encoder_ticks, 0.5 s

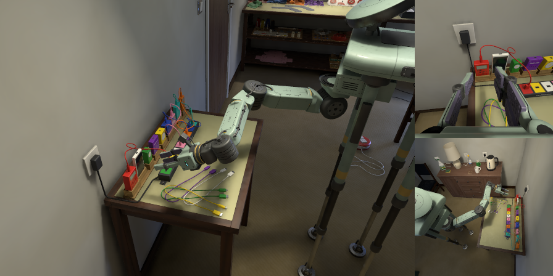R joints -32 103 -97 70 41 -92 -82, 693 602 178, 89 11 -45, 10 -99 -6, 44. Torso joints 603. Base. Camera 200 1275 872, 35 -73 -58, -90 -43 0
1689,3215,941,2847,2516,1002,1109,44,603,0,0,2048

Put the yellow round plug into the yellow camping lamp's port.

1693,3189,1068,2841,2679,917,1101,44,603,0,0,2048
